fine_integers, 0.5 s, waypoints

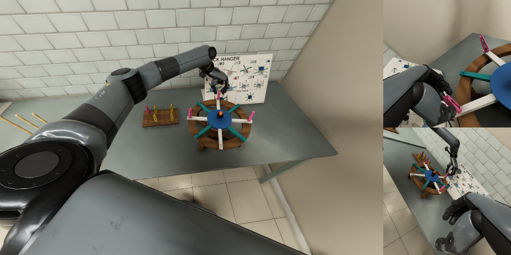R 421 -419 1152, 1 0 -100, 62 79 0, 38, tips 17 20 124, 26 74 124, 6 74 124, -13 40 67. L 718 83 975, -2 -11 -99, -45 89 -9, 22, tips 16 -28 123, 25 -68 125, 6 -65 123, -13 -42 61. Base. Camera 118 25 1444, 55 20 -81, 35 -94 0
42062,-41940,115160,10219,29641,40,3788,1696,1964,12367,2598,7366,12433,560,7437,12422,-1309,4022,6712,71794,8330,97508,7103,-30105,1624,2162,1625,-2841,12291,2540,-6770,12463,560,-6536,12339,-1338,-4186,6064,0,0,0

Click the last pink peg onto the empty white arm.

42113,-41937,115146,10221,29642,38,3795,1690,1902,12385,2634,7399,12421,560,7457,12430,-1311,4023,6747,71204,9793,100770,7109,-30094,1485,1950,1657,-2863,12314,2522,-6472,12456,560,-6536,12439,-1338,-3986,6664,3,1,-4
